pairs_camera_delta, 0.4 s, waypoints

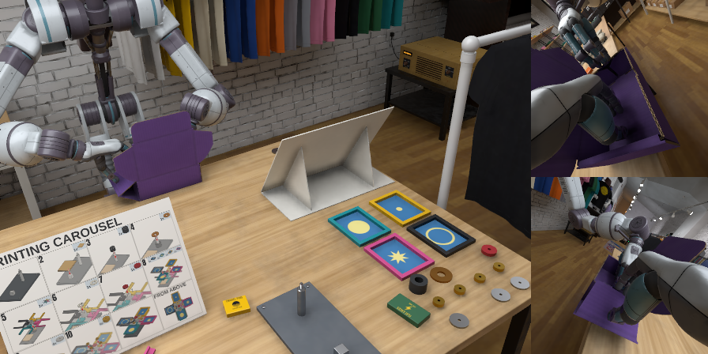R -472 -21 1646, 37 69 62, 79 -58 17, 43, tips 22 17 154, 30 84 154, 6 77 150. L -316 -5 1730, 14 91 39, 79 -34 51, 32, tips 20 -32 153, 29 -82 153, 6 -86 154. Base. Camera 907, -4 -85 -52

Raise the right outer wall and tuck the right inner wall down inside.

R: position x=+0 y=-14 z=-10 rotation rx=+1.3 ry=+0.7 rz=-1.5 grip=+1 thumb thumb_x=-1 thumb_y=+9 thumb_z=-1 index index_x=+0 index_y=+7 index_z=+0 middle middle_x=-1 middle_y=+13 middle_z=+5 | L: position x=+4 y=+14 z=+10 rotation rx=+0.8 ry=+0.5 rz=-0.5 grip=+2 thumb thumb_x=+1 thumb_y=+0 thumb_z=+0 index index_x=+1 index_y=-3 index_z=+1 middle middle_x=+0 middle_y=+1 middle_z=+0 | base forward=+0 left=+0 turn_left=+0.1
